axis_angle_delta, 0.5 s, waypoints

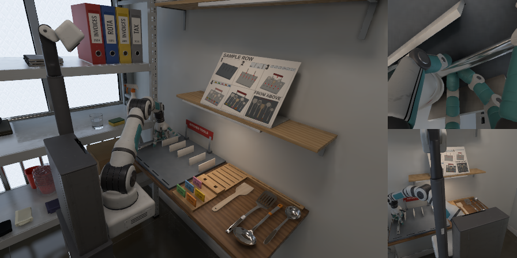R 595 471 23, 16 -4 -99, -1 100 -4, 15, tips 0 -15 146, 101 -33 139, 9 13 146, -9 13 146, -99 -32 141. Base. Camera -200 -707 748, 62 67 -41, 75 -66 6

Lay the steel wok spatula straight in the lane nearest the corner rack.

position: -0.4 0.1 0.0; gripper: 0.0; thumb: 0.0 0.4 -0.2; index: -1.0 0.3 0.6; middle: -0.1 -0.4 -0.2; ring: 0.1 -0.4 -0.2; little: 0.1 0.0 0.1
base: 0.0 0.0 0.0
